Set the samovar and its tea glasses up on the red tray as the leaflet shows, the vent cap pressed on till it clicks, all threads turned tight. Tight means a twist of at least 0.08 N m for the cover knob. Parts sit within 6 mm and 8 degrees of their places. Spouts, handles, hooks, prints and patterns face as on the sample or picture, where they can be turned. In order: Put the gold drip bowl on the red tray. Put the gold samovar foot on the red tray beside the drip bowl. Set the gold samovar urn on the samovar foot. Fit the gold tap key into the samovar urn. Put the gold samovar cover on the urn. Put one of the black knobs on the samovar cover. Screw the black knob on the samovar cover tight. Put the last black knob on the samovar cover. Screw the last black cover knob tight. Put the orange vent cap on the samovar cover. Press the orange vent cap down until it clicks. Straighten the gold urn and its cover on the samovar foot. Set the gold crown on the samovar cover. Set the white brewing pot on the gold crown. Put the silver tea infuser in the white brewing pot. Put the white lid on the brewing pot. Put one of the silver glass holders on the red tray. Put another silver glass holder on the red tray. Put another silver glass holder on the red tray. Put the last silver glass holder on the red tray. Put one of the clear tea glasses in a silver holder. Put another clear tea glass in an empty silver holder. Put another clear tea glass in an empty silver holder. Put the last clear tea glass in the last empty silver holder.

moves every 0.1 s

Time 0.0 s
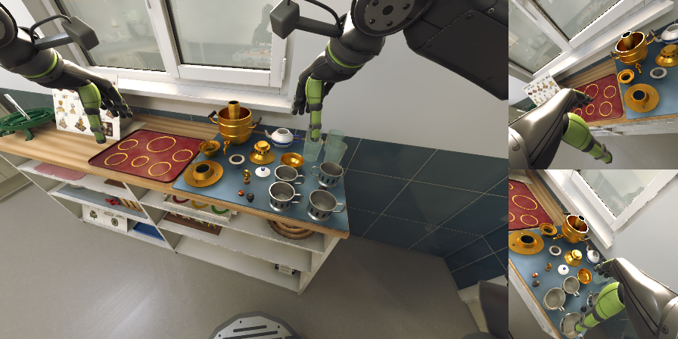C543 R525546336499600500488500599096t515488623i521606624m504606625r487607622l472604602e599525295 L419550338500600500512500401096t515512623i521394624m504394625r487393622l472396602e378543266 E494542

R501499499 L501499499
R501496499 L501496499
R501490499e500491500 L500489499e500491500
R500481499e500482500 L500481499e500482500
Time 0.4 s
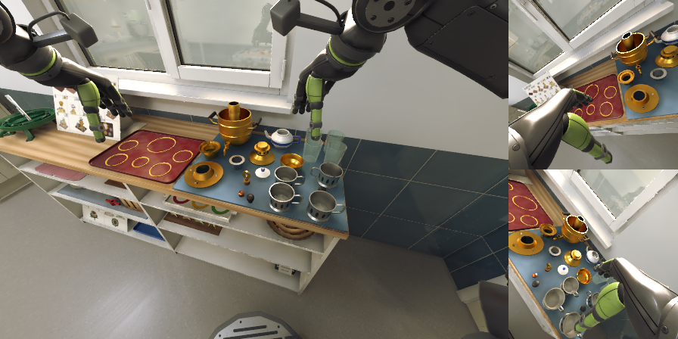C543 R525545336499600500488500599096t515488623i521606624m504606625r487607622l472604602e599526295 L419549338500600500512500401096t515512623i521394624m504394625r487393622l472396602e378544267 E494542

R500475499e499477500 L501474499e500477500
R500474499e499478500 L501474499e501478501
R501477499e500480500 L501477499e501480501
R501480499e500481500 L501480499e500481500
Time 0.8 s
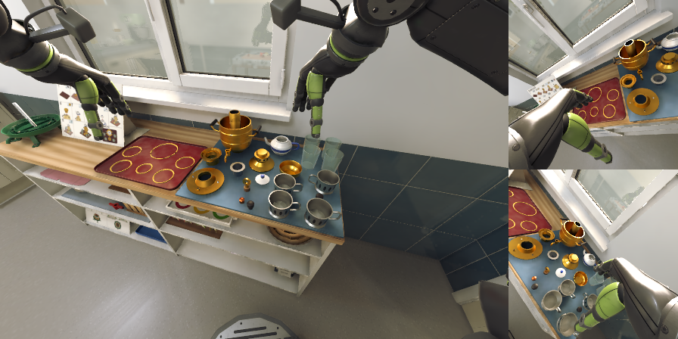C543 R525544336499600500488500599096t515488623i521606624m504606625r487607622l472604602e599525295 L419548338500600500512500401096t515512623i521394624m504394625r487393622l472396602e379543267 E494542

R501484499e501483500 L500484499e499483499
R500491499e502488501 L500490499e498488498
hold
hold
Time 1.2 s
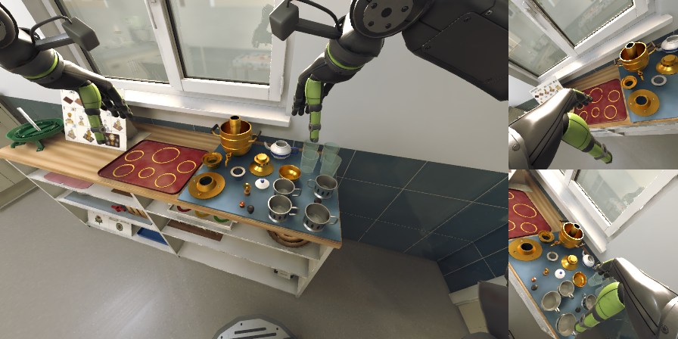C543 R525547336499600500488500599096t515488623i521606624m504606625r487607622l472604602e599525295 L419550338500600500512500401096t515512623i521394624m504394625r487393622l472396602e378543266 E494542

hold
hold
L494500491500499500500
L486504482500497500500
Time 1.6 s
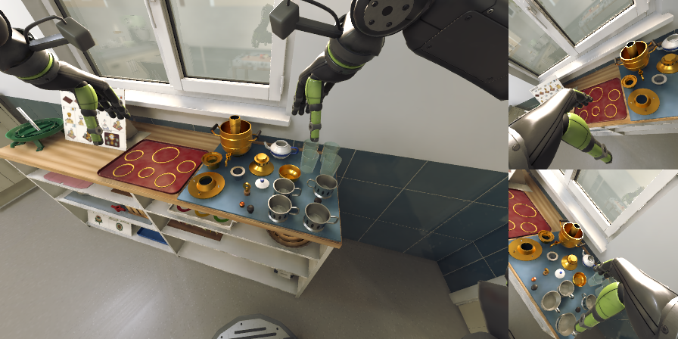C543 R525546336499600500488500599096t515488623i521606624m504606625r487607622l472604602e599525295 L417550336500600500513500401096t515512623i521394624m504394625r487393622l472396602e377543265 E494542

L476507471500492500500
R500498498 L469509464500488500500
L465510459500486500500
L464511457500484500500
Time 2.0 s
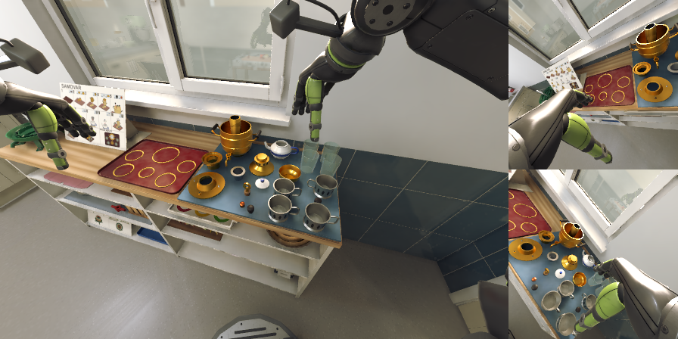C543 R525546335499600500488500599096t515488623i521606624m504606625r487607622l472604602e599525295 L404555320500600501531501405096t515512623i521394624m504394625r487393622l472396602e370548250 E494542

L464511457499484500500
L464511457499484501500
L465510459499485501500
L467509462500486500500
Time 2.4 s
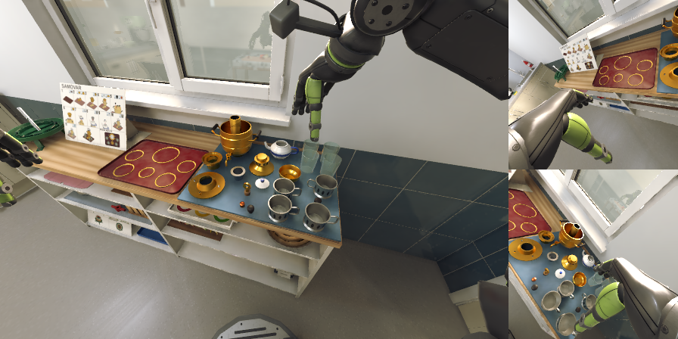C543 R525546336499600500488500599096t515488623i521606624m504606625r487607622l472604602e599525296 L388560303500600500552500415096t515512623i521394624m504394625r487393622l472396602e366552230 E494542

L475507470500491500500
L483505478499495500500
L492502488
L498500497
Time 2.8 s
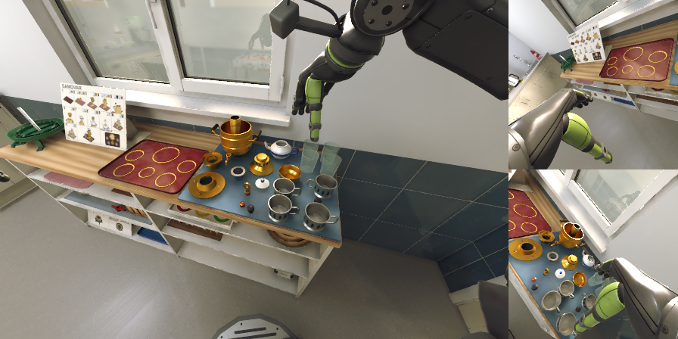C543 R525546336499600500488500599096t515488623i521606624m504606625r487607622l472604602e599525296 L382563295500600500558500418096t515512623i521394624m504394625r487393622l472396602e367555217 E494542

hold
hold
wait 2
L502498499
L502497499
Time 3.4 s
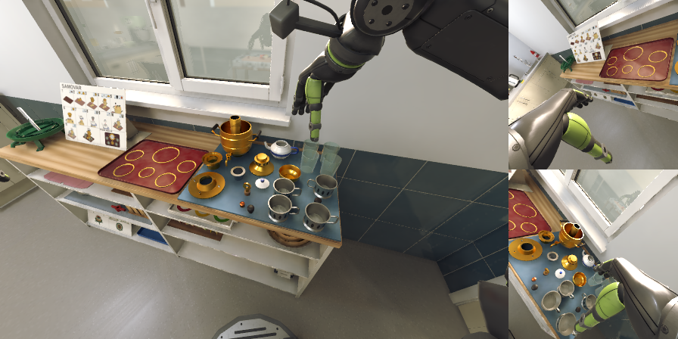C543 R525546336499600500488500599096t515488623i521606624m504606625r487607622l472604602e599525296 L382563295500600500558500418096t515512623i521394624m504394625r487393622l472396602e367555217 E494542

hold
hold
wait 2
Ri501500500r500492501l500499501
Ri502500500m501500500r500462496l502480507
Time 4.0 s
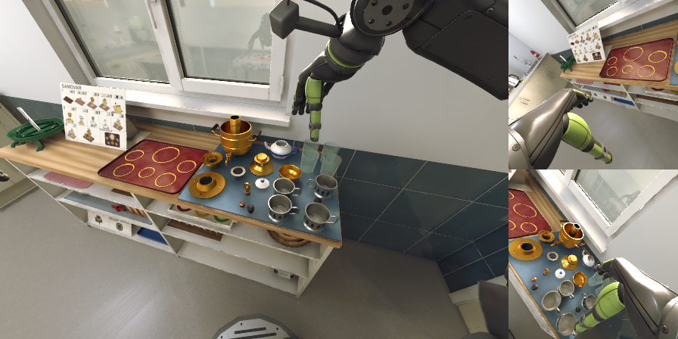C543 R525546336499600500488500599096t515488623i522605624m504606625r487600622l472603603e599525296 L382562295500600500558500418096t515512623i521394624m504394625r487393622l472396602e366555218 E494542

Rm502500500r502438471l505448498
Rm502500500r503448450l507439471
Ri501500500r503476452l505461452
Rl502488465
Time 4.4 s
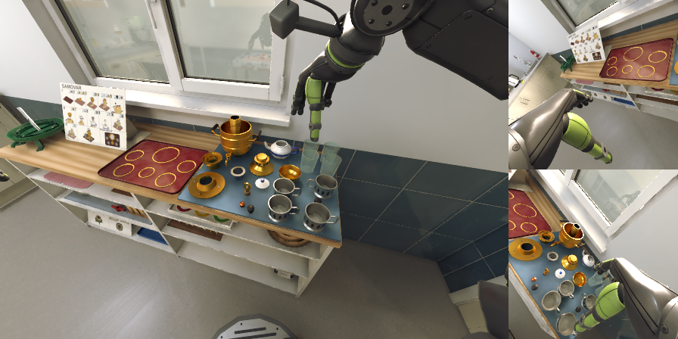C543 R525546336499600500488500599096t515488623i523605624m506606625r490540571l479538569e599525296 L382562295500600500558500418096t515512623i521394624m504394625r487393622l472396602e366555218 E494542

Rl500500484
Rl500501495
B501501499
B502506498
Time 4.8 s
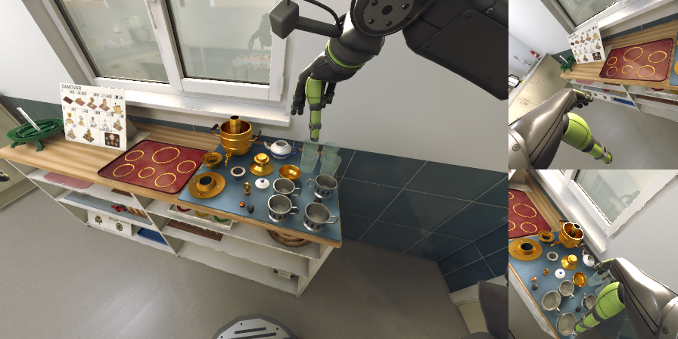C543 R525546336499600500488500599096t515488623i524605624m506606625r490540567l478539560e599525296 L382562295500600500558500418096t515512623i521394624m504394625r487393622l472396602e366555218 E494542

B504512496
B507519493
B509525491
B511531489
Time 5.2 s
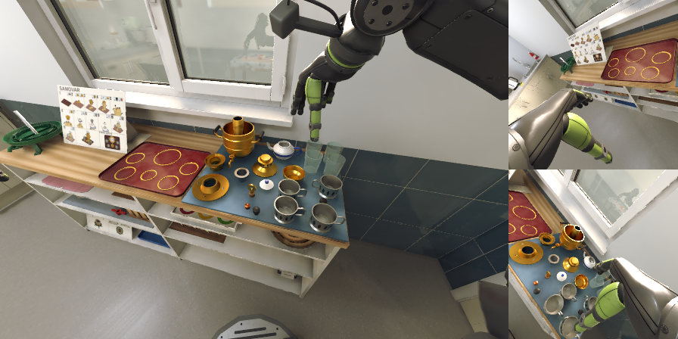C543 R525546336499600500488500599096t515488623i524605624m506606625r490540567l478539560e600525296 L382562295500600500558500418096t515512623i521394624m504394625r487393622l472396602e368555217 E494542

B514536487
B516541485
B517546483
B519549481
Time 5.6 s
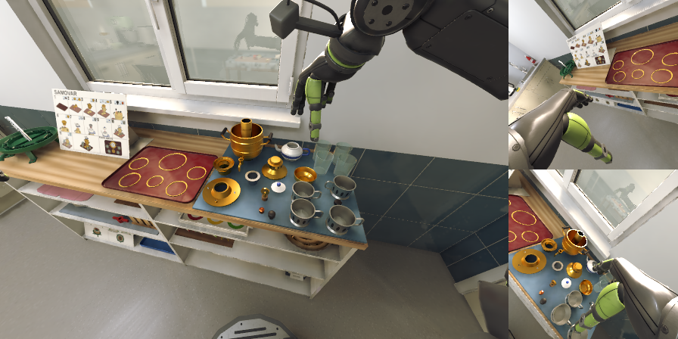C543 R525546336499600500488500599096t515488623i524605624m506606625r490540567l478539560e601525296 L382562295500600500558500418096t515512623i521394624m504394625r487393622l472396602e369555216 E494542

B521554479
B522557479
B523560478
B524562477
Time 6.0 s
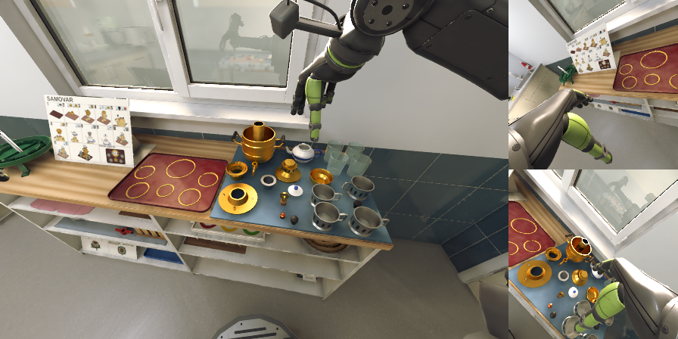C543 R525546336499600500488500599096t515488623i524605624m506606625r490540567l478539560e602525296 L382562295500600500558500418096t515512623i521394624m504394625r487393622l472396602e370555216 E494542

B524564476
B525565476
B526566475
B525565475
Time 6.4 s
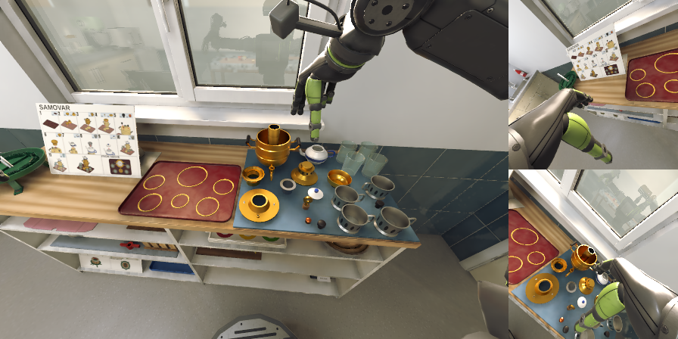C543 R525546336499600500488500599096t515488623i524605624m506606625r490540567l478539560e602525296 L382562295500600500558500418096t515512623i521394624m504394625r487393622l472396602e370555216 E494542

B524564476
B524563477
B524562477
B523558478
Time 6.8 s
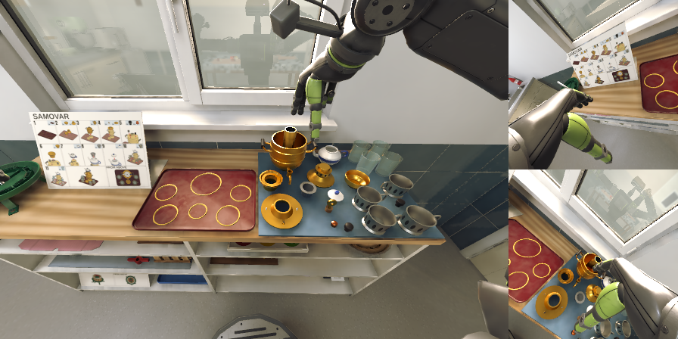C543 R525546336499600500488500599096t515488623i524605624m506606625r490540567l478539560e603525296 L382562295500600500558500418096t515512623i521394624m504394625r487393622l472396602e370555216 E494542

B521555480
B520552481
B518547482
B516542484
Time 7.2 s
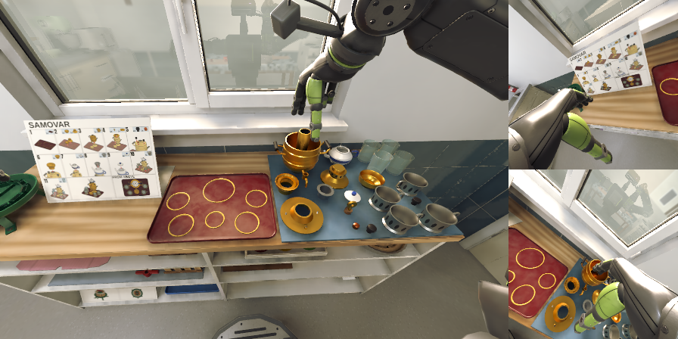C543 R526546336499600500488500599096t515488623i524605624m506606625r490540567l478539560e602525296 L382562295500600500558500418096t515512623i521394624m504394625r487393622l472396602e370555216 E494542

B514538486
B512532489
B510526490
B507520492
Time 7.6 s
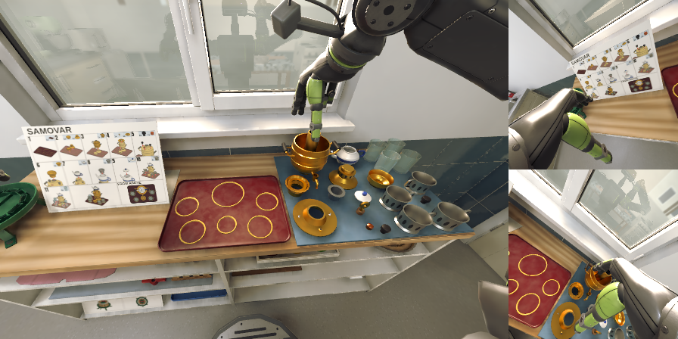C543 R526546336499600500488500599096t515488623i524605624m506606625r490540567l478539560e601525295 L383563295500600500558500418096t515512623i521394624m504394625r487393622l472396602e368555217 E494542

B505514495
B503508498
hold
hold
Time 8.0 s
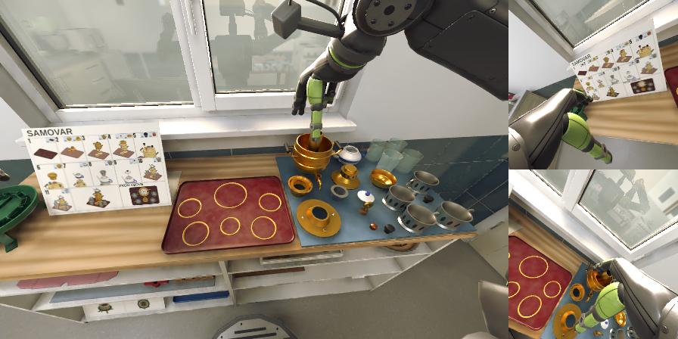C543 R526546336499600500488500599096t515488623i524605624m506606625r490540567l478539560e600525295 L383562295500600500558500418096t515512623i521394624m504394625r487393622l472396602e367555218 E494542

hold
hold
hold
hold
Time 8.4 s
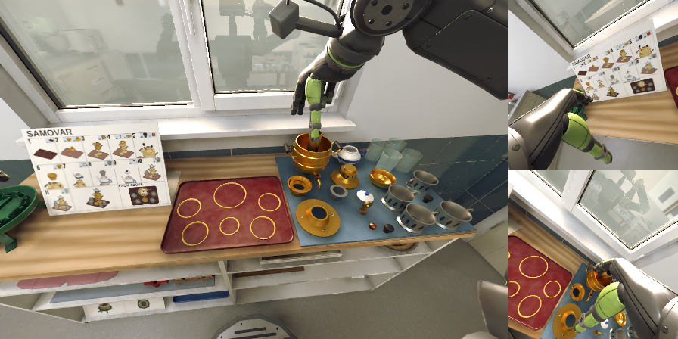C543 R525546336499600500488500599096t515488623i524605624m506606625r490540567l478539560e599525296 L382562295500600500558500418096t515512623i521394624m504394625r487393622l472396602e367555218 E494542

hold
hold
R511506503500501500500
R522513507500503500500
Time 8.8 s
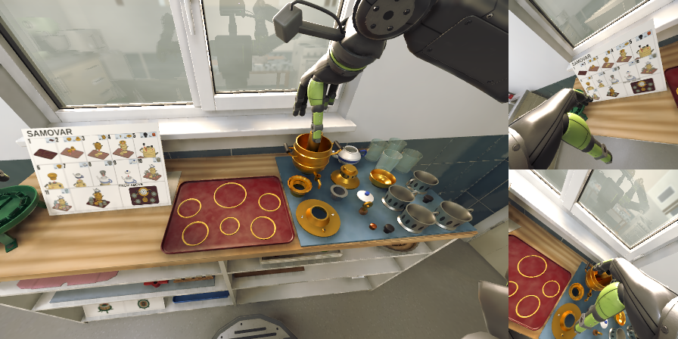C543 R528548337499600500489500599096t515488623i524605624m506606625r490540567l478539560e601526295 L382562295500600500558500418096t515512623i521394624m504394625r487393622l472396602e367555218 E494542

R534521511500508500500
R542527514500513500500
R547531516500518500500
R548532517500521500500
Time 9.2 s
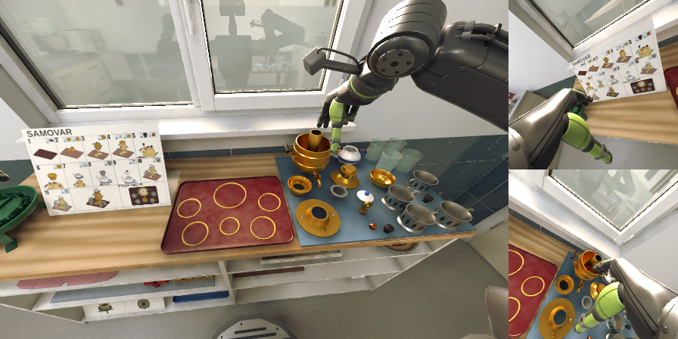C543 R545560344499600500511500599096t515488623i524605624m506606625r490540567l478539560e610534291 L382562295500600500558500418096t515512623i521394624m504394625r487393622l472396602e366555218 E494542

R549532517500522500500e517516486
R550532518500523499500e515514487
R550531518500523499500
R550533517500522499500
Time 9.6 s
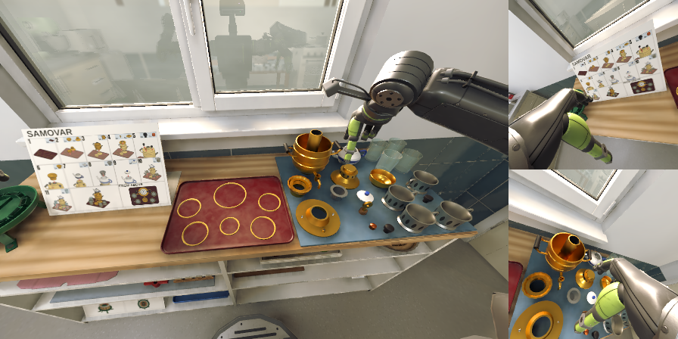C543 R567574352499600499544501590096t515488623i524605624m506606625r490540567l478539560e616541286 L382562295500600500558500418096t515512623i521394624m504394625r487393622l472396602e366555218 E494542

R550533517501522499500
R549532517501522500500
R548532517500523500500
R549533518500523499500e501507500
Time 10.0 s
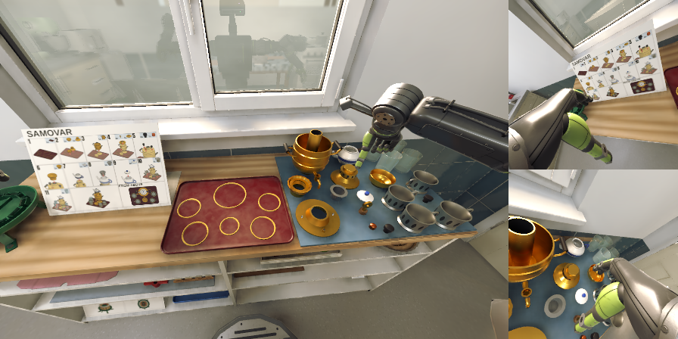C543 R587589360499600499571501570096t515488623i524605624m506606625r490540567l478539560e619548283 L382562295500600500558500418096t515512623i521394624m504394625r487393622l472396602e366555218 E494542

R549532518500522499500
R549531518501522499500
R548532517500522499500
R548532518500522500500
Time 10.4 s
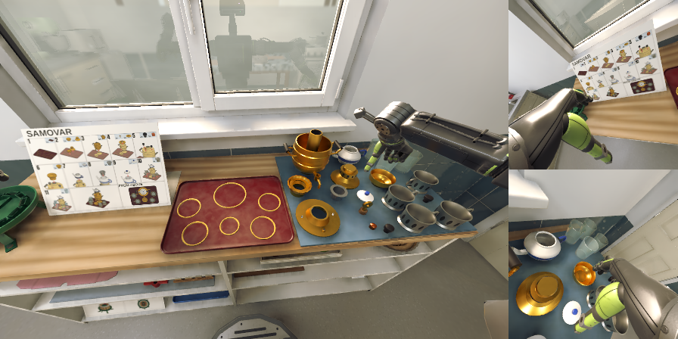C543 R606601367499600499588501547096t515488623i524605624m506606625r490540567l478539560e618551286 L382562295500600500558500418096t515512623i521394624m504394625r487393622l472396602e366555218 E494542

R548531518501520500500
R546530517501517499500
R536528513501511499500e487508515
R524524509e491506511
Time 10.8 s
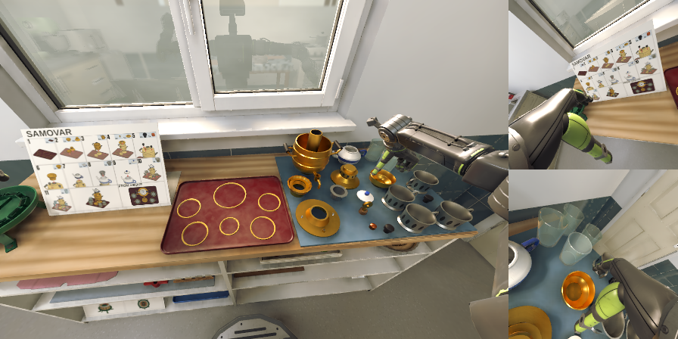C543 R626616375499600500597501523096t515488623i524605624m506606625r490540567l478539560e612557293 L382562295500600500558500418096t515512623i521394624m504394625r487393622l472396602e366555217 E494542

R511513505e495505506
R503504501500500500500e497504502
hold
hold
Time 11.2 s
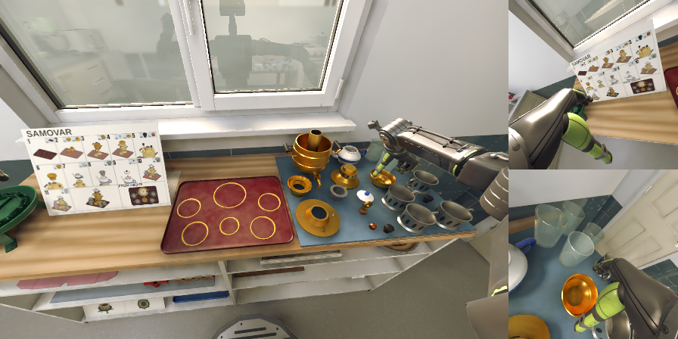C543 R628618376499600500597501523096t515488623i524605624m506606625r490540567l478539560e611558294 L382562295500600500558500418096t515512623i521394624m504394625r487393622l472396602e366555218 E494542

hold
hold
R500498499
hold
R500498499
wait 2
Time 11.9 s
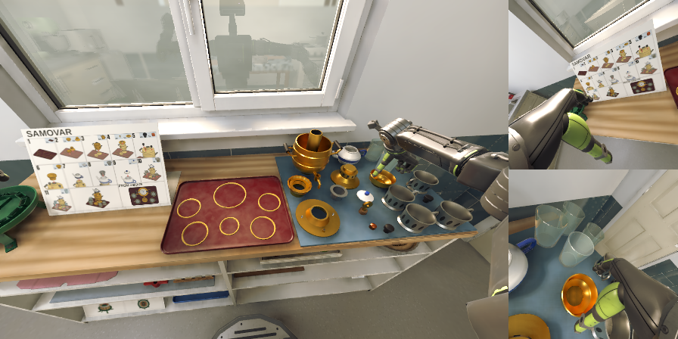C543 R628618376499600500597501523096t515488623i524605624m506606625r490540567l478539560e611558294 L382562295500600500558500418096t515512623i521394624m504394625r487393622l472396602e366555218 E494542

R497504502501500500500
R496509505
R497513504
R499514501
